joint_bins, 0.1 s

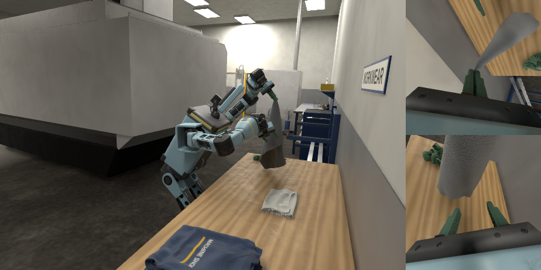R joints 123 38 -69 108 92 -63 -33, 534 -31 1097, 34 68 -66, 86 7 51, 60. L joints 165 18 -78 76 91 -104 -77, 524 89 1339, 65 1 -76, -53 71 -45, 3. Torso joints 361. Base. Camera 777 -1703 1449, -39 90 -20, 92 40 2

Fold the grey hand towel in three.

123 130 132 125 137 130 126 139 128 128 128 128 128 128 128 0 128 128 128 128
